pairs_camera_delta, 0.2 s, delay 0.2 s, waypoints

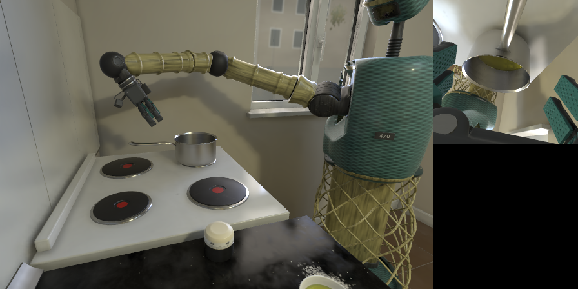R -231 -95 860, 51 75 43, -31 -30 90, 112. Camera 361, 1 -95 -31

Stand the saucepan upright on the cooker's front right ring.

position x=+1 y=-3 z=-1 rotation rx=+0.5 ry=+0.0 rz=-0.4
